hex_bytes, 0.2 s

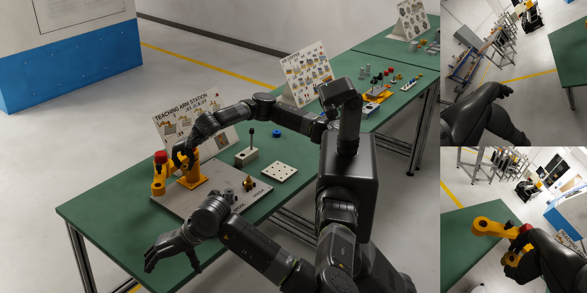R -168 976 1419, 1 100 0, -89 0 46, 28, tips 15 24 124, 23 66 125, 6 67 125, -10 43 56, -22 42 51. L -139 852 801, 0 100 0, 97 0 -24, 96, tips 15 12 123, 21 -106 124, 4 -106 125, -13 -107 122, -28 -104 102. Base. Camera 1234, -2 53 85, 100 3 0

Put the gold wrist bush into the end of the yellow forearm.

9F990575C80780F683DCD800800800800800800800800800800800800800800800800800800800800800000800800800800800800800800800800800800800800800800800800
